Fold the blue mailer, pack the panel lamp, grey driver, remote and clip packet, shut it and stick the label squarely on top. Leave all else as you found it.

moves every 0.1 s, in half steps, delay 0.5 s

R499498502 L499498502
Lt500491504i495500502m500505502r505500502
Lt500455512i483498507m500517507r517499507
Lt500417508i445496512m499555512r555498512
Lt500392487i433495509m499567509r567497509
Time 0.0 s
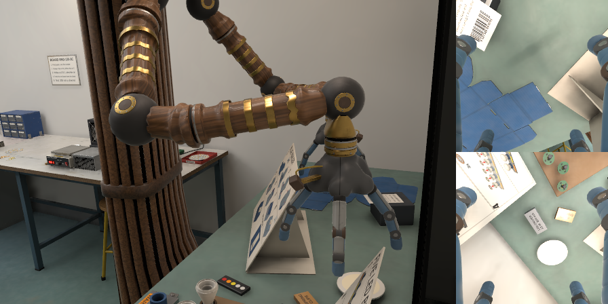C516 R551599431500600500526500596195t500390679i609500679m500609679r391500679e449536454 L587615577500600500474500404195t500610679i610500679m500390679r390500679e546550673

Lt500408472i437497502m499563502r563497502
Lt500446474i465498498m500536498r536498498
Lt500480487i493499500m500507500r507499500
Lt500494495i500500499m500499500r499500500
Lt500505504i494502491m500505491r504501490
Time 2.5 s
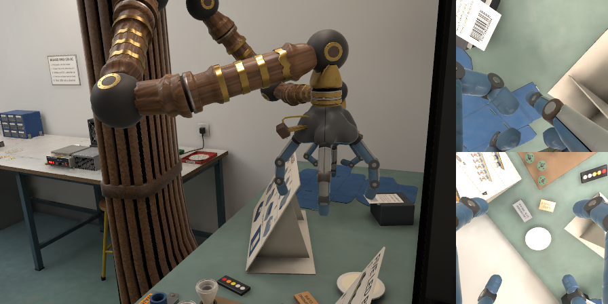C516 R548576446500600499526501596158t500409679i586500679m500586679r414500679e444523444 L587615577500600500474500404015t500500679i534500632m500465632r466500632e546551673

Rt500509500i488500500m500488500r512500500
R497496505t500509500i488500500m500488500r512500500
R498496507t500511500i487500500m500487500r513500500
R498496507t500512500i487500500m500487500r513500500
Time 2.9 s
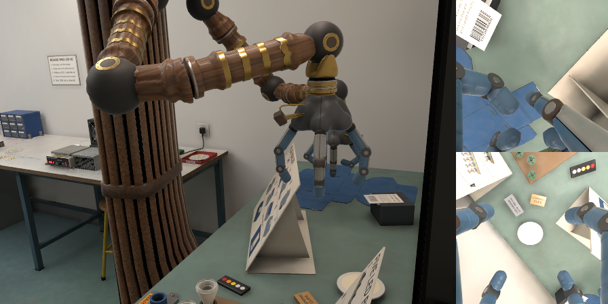C516 R548573454500600499526501596138t500417679i575500679m500575679r425500679e445517441 L587615577500600500474500404015t500500679i534500632m500465632r466500632e546551673

Rt500512500i487500500m500487500r513500500
Rt500513500i487500500m500487500r513500500
Rt500513499i487500499m500487499r513500499
Rt500513499i487500499m500487499r513500499
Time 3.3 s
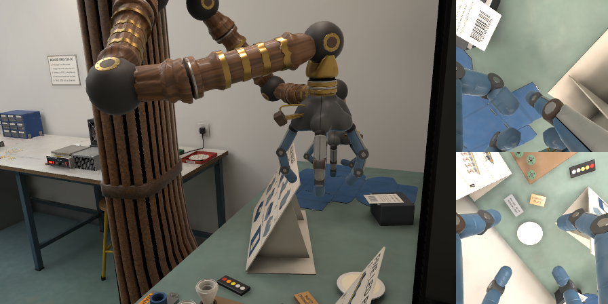C516 R548573454500600500526500596109t500430679i559500679m500559679r441500679e445517441 L587615577500600500474500404015t500500679i534500632m500465632r466500632e546551673

Rt500513500i487500500m500487500r513500500
Rt500512500i488500500m500488500r512500500 B501502501
Rt500512500i488500500m500488500r512500500 B504511507
Rt500512500i487500500m500487500r513500500 B508525515
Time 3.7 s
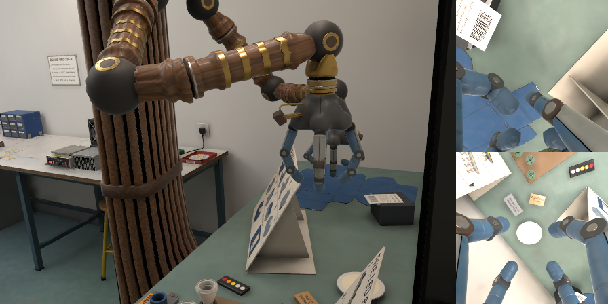C516 R548573454500600500526500596079t500445679i544500679m500544679r456500679e445517441 L587615577500600500474500404015t500500679i534500632m500465632r466500632e546551673

Rt500512500i494500500m500494500r506500500 B512539522
Rt500512500i494500499m500494499r506500499 B515549527
Ri496500498m500496498r504500498 B517554531
Rt500507495i484500492m500484492r516500492 B517554531
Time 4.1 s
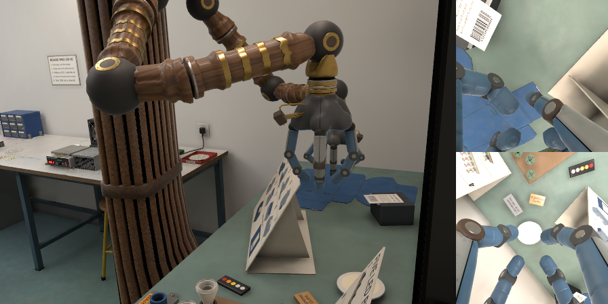C516 R548573454500600500526500597047t500462679i529500679m500529679r471500679e445517441 L587615577500600500474500403015t500500679i534500632m500465632r466500632e546551673

Rt500503500i499500500m500499500r501500500 B515548528
Rt500505498i495500497m500495497r505500497 B512538523
Rt500512495i485501491m500485491r515501491 B508526516
Rt500500501i503501502m500503502r497501502 B503512508
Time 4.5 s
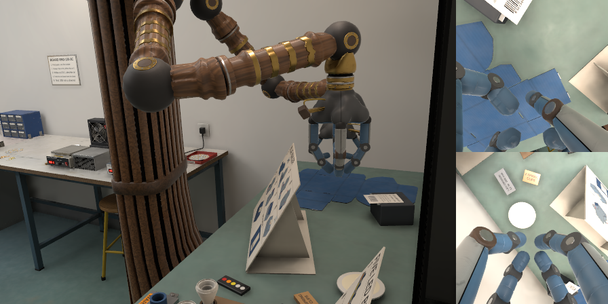C516 R562573470500600501521499598024t500475679i519500680m500519679r481500679e464517455 L595615594500600501479501402015t500500679i534500632m500465632r466500632e550551693

Rt500498501i502501501m500501501r498501501
Rt500497502i505501503m500504502r495501503
Rt500499501
Rt500500501m500502501
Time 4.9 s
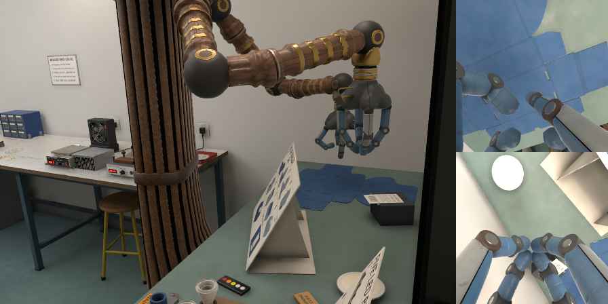C516 R588573506499600500512501599010t500483678i513499677m500513677r487499677e488517476 L609615633499600499488499401015t500500679i534500632m500465632r466500632e554551720

hold
hold
Ri501500500r499500500
hold
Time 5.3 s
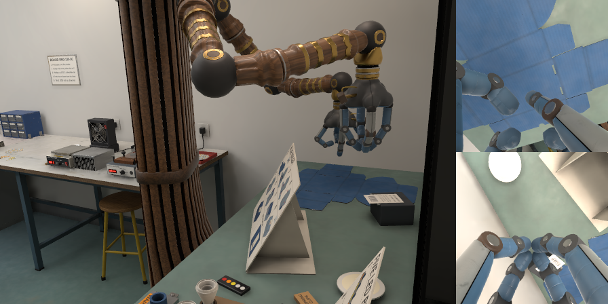C516 R590573509500600500510500599010t500484678i513500677m500514678r487500677e491517479 L609614636500600500490500401015t500500679i534500632m500465632r466500632e553551724

hold
R490498546498512500500e517482494 L508502517500528500500
R484498595496524501500e535468489 L519504538498556500500
R481500616494528501500e544476496 L526506547496564501500
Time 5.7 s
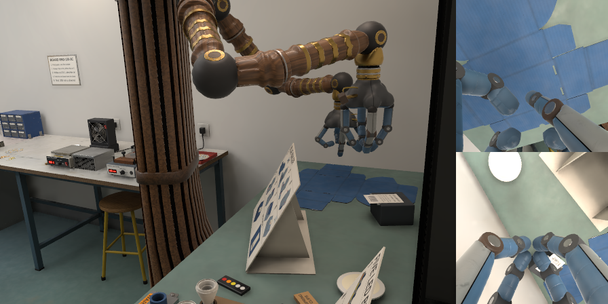C516 R591573509500600500510500599011t500484679i515500679m500515678r485500679e491517479 L610615637500600500490500401015t500500679i534500632m500465632r466500632e553551725

R479500616496530501500e551482501 L524506547496564501500
R476502610496528503500e557486506 L524504543498564500500
R474504606496528503500e564488512 L521504539498564500500
R472504605496528501500e573482514 L521504538496566501500
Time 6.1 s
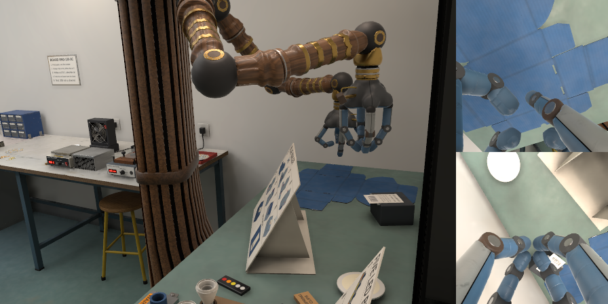C516 R590573510500600500512500599011t500484679i516500679m500515679r484500679e492516479 L610615636500600500487500401015t500500679i534500632m500465632r466500632e555549726

R472504607496530501500e583474517 L523506539496566501500
R470506609494530501500e592472524 L524504541498564500500
R470508607494528501500e594482538 L524504543498564498500
R468510607494528501500e595490548 L524506543496564499500
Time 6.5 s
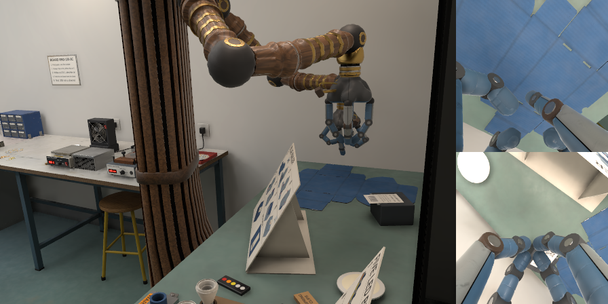C516 R586574537499600496535504593011t500484679i516500679m500515679r484500679e502511478 L616617647499600499437499422015t500500679i534500632m500465632r466500632e560541735

R466512606494528501500e598490555 L522506541496564499500
R463518602492528501500e604486565 L522504541496564499500
R463524600492528501500e595500576 L521504540496564499500
R463528600492528501500e593502588 L523504539498564498500
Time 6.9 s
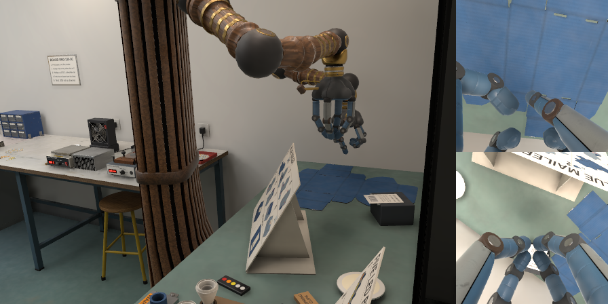C516 R581575557498600492553508584011t500484679i516500679m500515679r484500679e519506482 L621618654498600498410497457015t500500679i534500632m500465632r466500632e564533742

R462534596492526501500e577518593 L521504540497566496500
R462542592492526501500e567522596 L521504539496566497500
R459550586492526499500e559522597 L521506539496564499500
R460562576490526499500e541538591 L523506539497564496500
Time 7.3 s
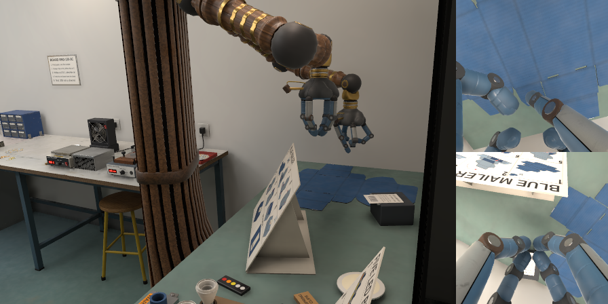C516 R574578580495599487569513571011t500484679i516500679m500515679r484500679e541503494 L626620663498600496400498504015t500500679i534500632m500465632r466500632e567525748

R462574566492524499500 L523504537497564496500
R467584553494520499500 L521504538496564497500
R469590542494516499500 L521504538496564497500
R472596532496514499500e485556551 L521504538497564496500
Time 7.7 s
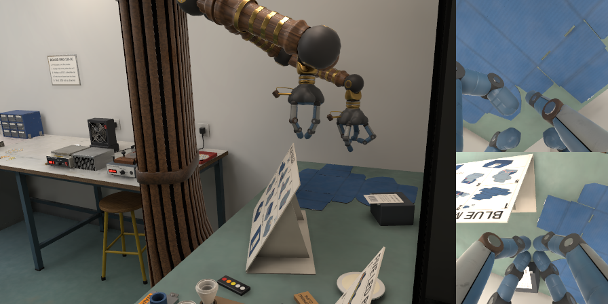C516 R565586603491598480584518552011t500484679i516500679m500515679r484500679e559506515 L632621672497600494418501557015t500500679i534500632m500465632r466500632e569518752

R477592525498512498500e483546539 L521504534497560496500
R485558512500508498500 L513502520497538496500
L503498506
hold
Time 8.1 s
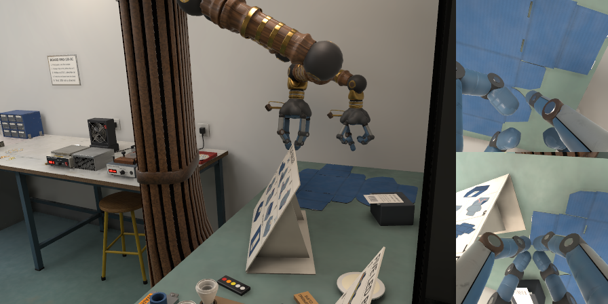C516 R558600617487596475591521536011t500484679i516500679m500515679r484500679e565518534 L637623680496600494449504586015t500500679i534500632m500465632r466500632e571514754

hold
hold
hold
R500500498
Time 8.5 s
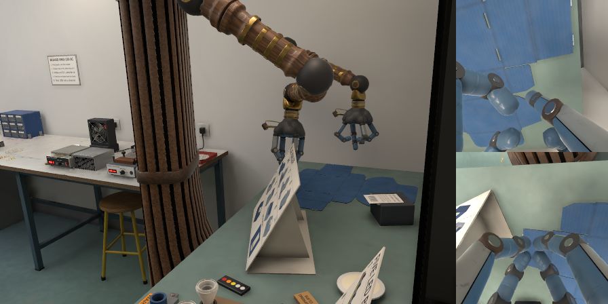C516 R553621624485595472594522525011t500484679i516500679m500515679r484500679e561528543 L642624688495600492494507600015t500500679i534500632m500465632r466500632e572512755

R499500496 L496496499
hold
hold
hold
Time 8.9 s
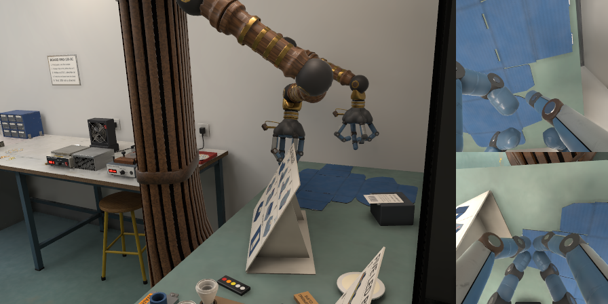C516 R553620624485595473594522525011t500484679i516500679m500515679r484500679e561528542 L642624688496600492494507600015t500500679i534500632m500465632r466500632e572511755

R498538498 L498520498500516498500
R498576500 L498542500500532498500
R496588501e485530522 L496550501498536498500e508518473
R498584500e487526524 L498548500497536496500
R498576500e487524520 L496550499499536496500
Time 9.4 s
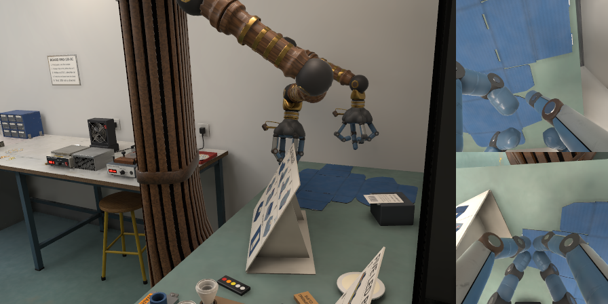C516 R553621624485595473594522525011t500484679i516500679m500515679r484500679e561528542 L642624688496600492494507600015t500500679i534500632m500465632r466500632e571511755

R498562500 L496548499499536496500
R500544498 L498548500499536496500
R500532498 L498546498499534496500
R502524498 L496526499499520496500
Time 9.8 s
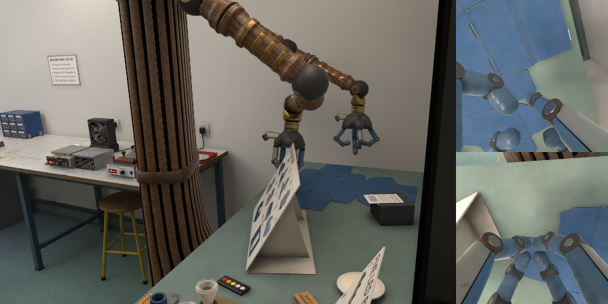C516 R553631624485595473594522525011t500484679i516500679m500515679r484500679e559533545 L642630689495600492509508599015t500500679i534500632m500465632r466500632e572514752

R500522500 L498506498500506498500
R498514500
hold
Ri503502502m503503502
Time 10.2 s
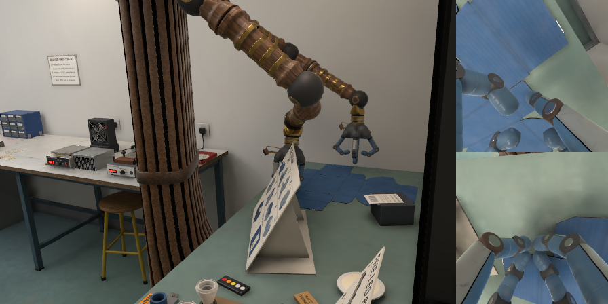C516 R553648624485595472594522525011t500484679i516500679m500515679r484500679e556538549 L642643689495600492540509591015t500500679i534500632m500465632r466500632e573519747

Ri504502503m503504503
Ri505503503m504505503
hold
R497506496i506504503m505506503 L496498499
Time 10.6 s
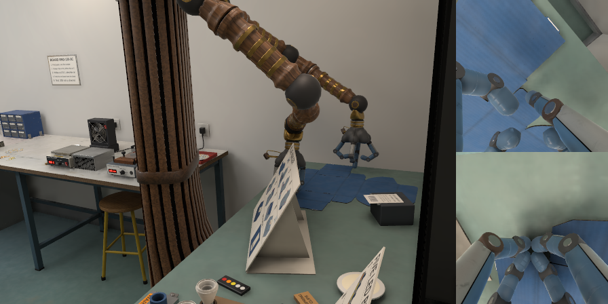C516 R554652625485595473594522525009t500484679i513499677m498513677r484500679e555539550 L642646689495600492548509587015t500500679i534500632m500465632r466500632e572521745

R497504496i506504504m505507504 L496508499
R497502496i507504504m506507504 L494520499
R499500496i507504504m506508504 L492524497
R500500498i507504504 L492522497
R504502499i507504504m504508504 L490512497
R508502503 L487502496e503500496
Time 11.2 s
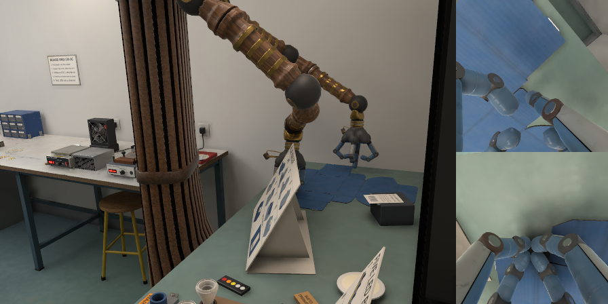C516 R554652625485595473594521525009t500484679i513498677m498513677r484500679e555539550 L642647689495600492548509587015t500500679i534500632m500465632r466500632e572521745

R510502503i507504503 L487500494t500502500
R510504501500498500500i507504503m501508503 L485500496500498500500
R509504495500494500500 L479500507500494500500t500501500
R509504489500490498500i507505503m500508504 L474500518500490500500
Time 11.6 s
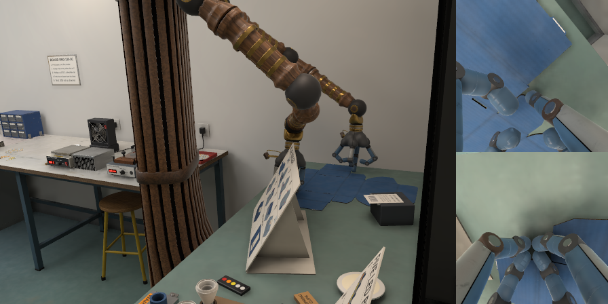C516 R554651624485595473594522525010t500484679i515499679m501514678r484500679e555539550 L641652689495600493548509587015t500500679i534500632m500465632r466500632e571524743

R506504485500486498500m499508503 L473498524500486500500t500499500
R506504483498486500500m498507503 L471498524500486500500t500501501
R508506483498486500500i504505502m497506503e512488502 L471498524500486500500t500501501
R508506483498486498500e512488502 L471498522500486502500
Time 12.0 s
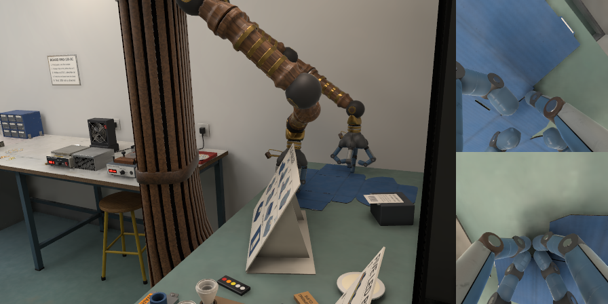C516 R556651625485595473594522526011t500484679i515499679m503515679r484500679e555539551 L639652688496600492547509588015t500500678i534500632m500465632r466500632e571523744

R508506483498486498500m497505503e510490503 L471500522500488502500
R508506483498488498500i503504501m497505502e508490503 L470500520500488500500t500502501
R510506485500488498500m496504502 L468500520500486500500t500502501
R510506485500486500500i502504501 L468500520500486500500e481498523
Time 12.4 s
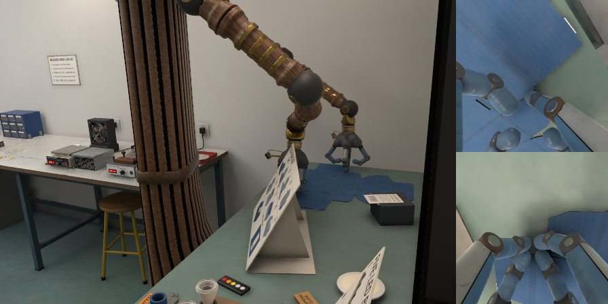C516 R557651623487595472591522534014t500484679i518500680m503517679r484500679e557537550 L633652693497600492539509592014t500499678i534500632m500465632r466500632e566524751

R508506487498486500500 L468500520500486502500
R508504487498486500500i502503501 L468500520500486502500t500502501
R511504488498486498500m498504502 L468500520500486500500
R511504488498488498500 L468500518500488500500
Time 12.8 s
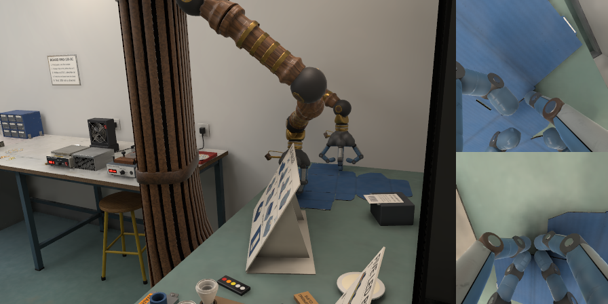C516 R559651621490595471588522542013t500484679i518501680m502517680r484500679e559534550 L628652698497600492531509595014t500499678i534500632m500465632r466500632e561524758

R511504488500488500500i503502502m499504502 L468500516500488500500
R511504490500486500500i503501502 L468500516500486500500
R511504490500486498500m500504502 L466500517500486502500t500503501
R511504490498486498500i503501502 L466500517502486502500
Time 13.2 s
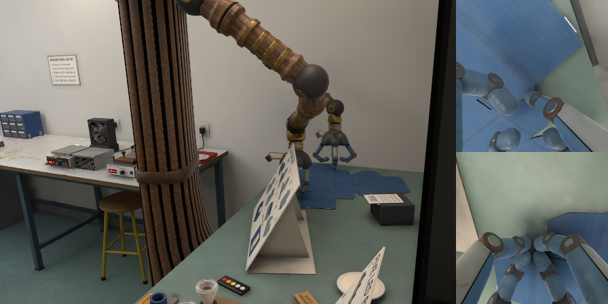C516 R561651619494595470582522552013t500484679i516502679m499516679r484500679e561532550 L621652703498600491519509598014t500499678i534500632m500465632r466500632e555524764

R513504490498486500500 L468500516502486500500
R513502492500488500500m500504502 L470498516500488500500t500502501
R505494489500492498500i503501502 L483490512t500501501
R494484487m501504502 L499480508
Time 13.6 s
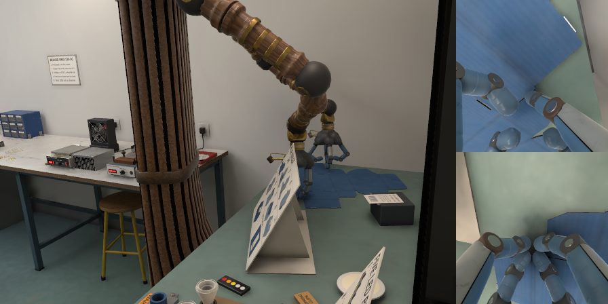C516 R564651618497595470577522560012t500484679i516501679m499516679r484500679e562530550 L614652707500600491509509599015t500500679i534500632m500465632r466500632e548524770

R492468489i501500500m501501500e511480488 L503464508t500499500
R497456494i498499498m501497498e515474488 L499456504
R497468496 L498468500
Ri498499499
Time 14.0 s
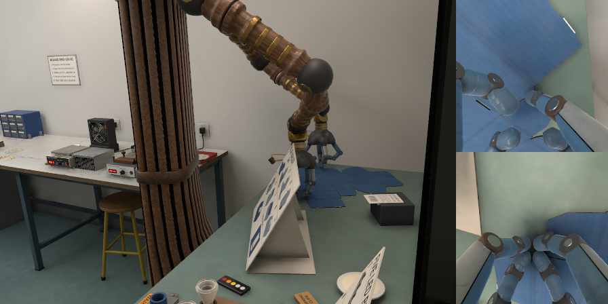C516 R566651616500595469570522568012t500484679i516500679m499516679r484500679e564528550 L608652711500600491499509600016t500501678i534500632m500465632r466500632e541525774

Lt500499500
Rm500499500
hold
hold
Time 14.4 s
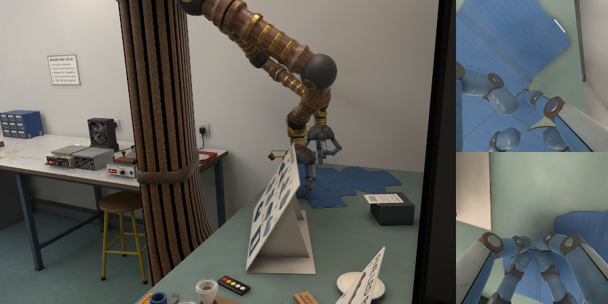C516 R566645615501595469569521569015t500484679i518501680m500519680r484500679e566524547 L608646713500600491498509600016t500501679i534500632m500465632r466500632e540521778

R524496511508488497500 L521500503490490499500
R550494524515474494500 L543502506480482499500e493514493
R560492528515470492500 L552504509475478497500e491520491
R558494528515470490500 L553506507475478495500e486528488
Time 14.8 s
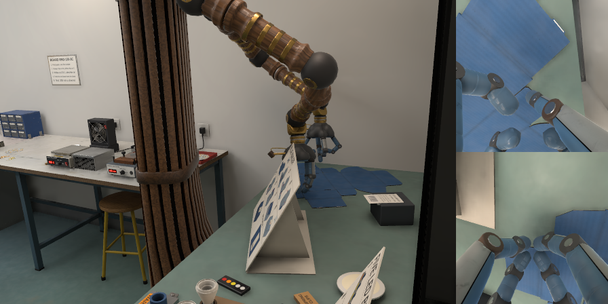C516 R566644615501595469569522569013t500484679i516500679m500517679r484500679e566524547 L608644713500600491498509600015t500500679i534500632m500465632r466500632e540521778

R556496529515468490500 L552506509475478493500e484534484
R554496527513468488500 L549504507475478493500e485534482
R554496525508468487500 L549504507475478491500e487536478
R552498527506468487500 L549504506477478491500
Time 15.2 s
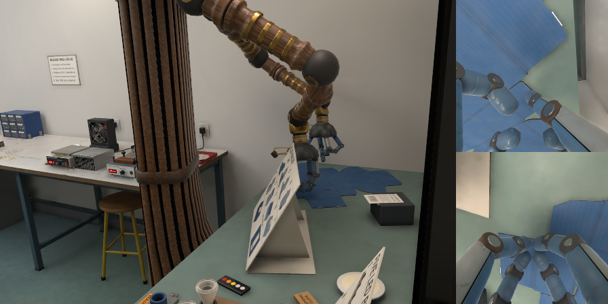C516 R572643617506596474563517576012t500484679i516500679m500516679r484500679e567522546 L612645713501599484492516598015t500500679i534500632m500465632r466500632e539522778

R554498527506468487500 L547506506476478489500
R552498527504468487500 L547506506476478489500
R552498527500468486500e518480532 L549506506478478489500
R550498528498468484500 L545506506480480489500
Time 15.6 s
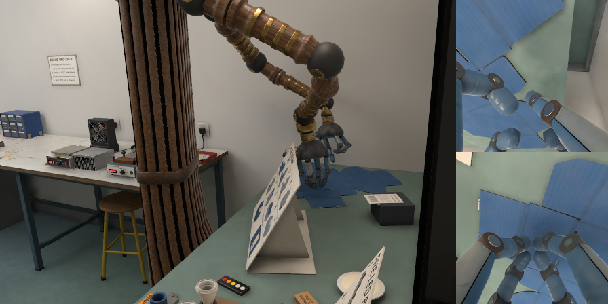C516 R585642624517598486544505590012t500484679i516500679m500516679r484500679e571516547 L625646715508594466477535591015t500500679i534500632m500465632r466500632e536528775

R550498528496468484500e510494533 L527504504489488491500
R548500530492468485500e499512526
R548500530490470485500e501512534 L497496496500498498500
R546500528490472485500e506504544 L496496497
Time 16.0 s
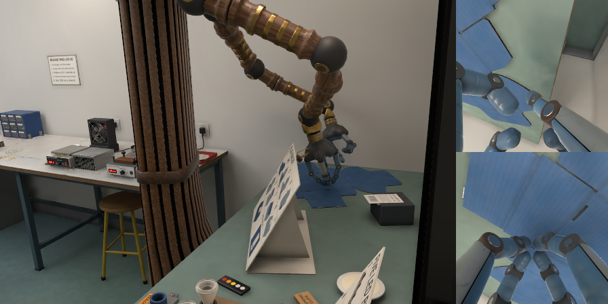C516 R598642631528596495521498598012t500484679i516500679m500516679r484500679e574513550 L637647716520585452465552578015t500500679i534500632m500465632r466500632e533537769

R548498530488472483500e499514536
R546500530486472484500e495520537
R546502530486472484500e496516543
R547502532484472484500e491522542
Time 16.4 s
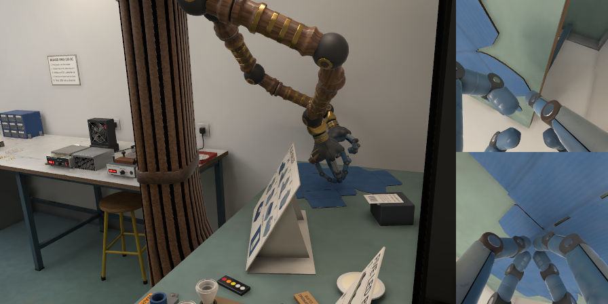C516 R610642638539592500496502600012t500484679i516500679m500516679r484500679e576511557 L644649717529579446462561569015t500500679i534500632m500465632r466500632e532541765

R545504532484474486500e494518547
R545504532484474486500e497510555
R547504534482474484500e489520552
R545508532482474484500e485526552
